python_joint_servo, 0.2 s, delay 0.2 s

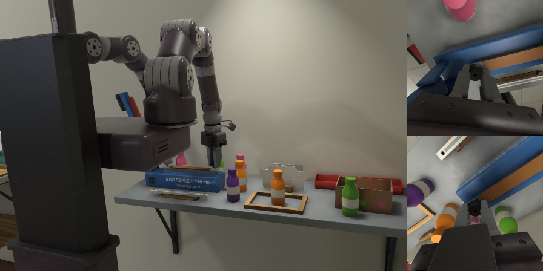R joints -9 49 29 72 1 30 -146, 504 -117 105, 0 1 -100, 43 90 0, 23. L joints -12 50 28 72 1 30 165, 503 93 106, -1 -1 -100, -44 -90 1, 23. Torso joints 824. Base. Camera -678 -599 472, 90 40 -20, 39 -92 -6
right.servo_j([-0.160, 0.860, 0.513, 1.248, 0.011, 0.521, -2.547])
right.gripper.move(0.023)
left.servo_j([-0.210, 0.881, 0.483, 1.249, 0.015, 0.532, 2.885])
left.gripper.move(0.023)
torso.move(0.824)
base.move(0.000, 0.000, 0.000)

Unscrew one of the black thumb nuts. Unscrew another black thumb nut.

right.servo_j([-0.160, 0.820, 0.522, 1.282, 0.009, 0.512, -2.130])
right.gripper.move(0.017)
left.servo_j([-0.213, 0.844, 0.495, 1.279, 0.009, 0.526, 2.471])
left.gripper.move(0.017)
